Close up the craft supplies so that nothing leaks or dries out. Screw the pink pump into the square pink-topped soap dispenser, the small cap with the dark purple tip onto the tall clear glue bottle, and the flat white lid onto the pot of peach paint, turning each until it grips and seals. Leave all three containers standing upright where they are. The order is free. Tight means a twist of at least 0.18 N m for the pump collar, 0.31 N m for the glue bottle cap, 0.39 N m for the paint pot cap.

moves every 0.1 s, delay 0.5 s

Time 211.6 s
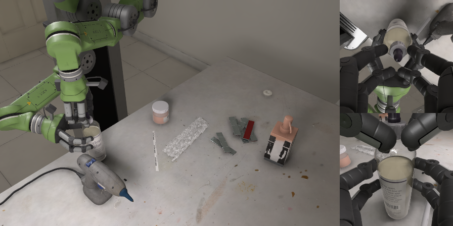C541 R442671423598518489488500401043t518471646i518529646m482530646r482470646e419645495 L437653423500600500501500400027t518523646i518480647m482490643r482511643e461609495

Lr500501500
hold
hold
L500500501
Lt500497500i500502500m500502500r500498500
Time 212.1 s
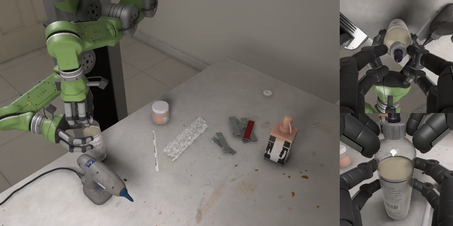C541 R442671423598518489488500401043t518471646i518529646m482530646r482470646e419645495 L437653424500600500501500400026t518522647i518480647m482480646r482520647e461609495

Lt500494500i500505500m500505500r500495500
Lt500499500i500505500
L500500502i500505500m500505500r500495500
Li500500499m500505500r500495500
Lt500488497i500512496m500510496r500489496
Lt500479492i500524489m500522489r500478489
Lt500472487i500534481m500529482r500471482
Lt500475488i500532483m500522487r500478487
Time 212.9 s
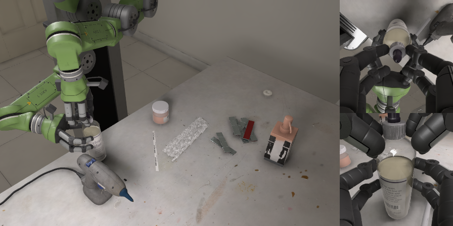C541 R442671423598518489488500401043t518471646i518529646m482530646r482470646e419645495 L438654423500600500501500400021t518520647i518482647m482484647r482517647e461609495

Lt500474488i500533482m500522487r500478487
hold
hold
Lt500485494i500520491m500513493r500487493
Lt500499500i500502500m500501500r500499500
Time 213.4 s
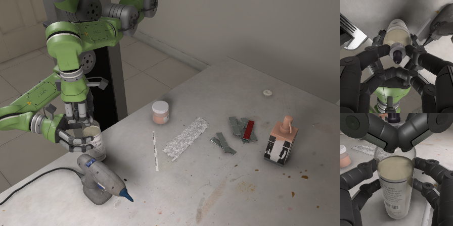C541 R442671423598518489488500401043t518471646i518529646m482530646r482470646e419645495 L438654424500600500501500400017t519518647i518485646m482495643r482505643e461609495

Lt500501500i500499500m500499500r500501500
Lt500501500i500499500m500499500r500501500
Lt500501499i500498499m500499499r500501499
Li500498500m500498500r500501500
Lt500501499r500501500
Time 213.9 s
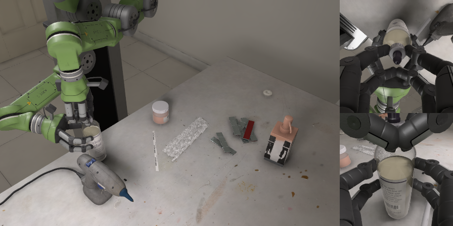C541 R442671423598518489488500401043t518471646i518529646m482530646r482470646e419645495 L438654424500600500501500400017t519517647i518485646m482495643r482505643e461609495

Lm500499500
L500497501
L499494501
L499491501
L500490502t500498500m500494502r500507502
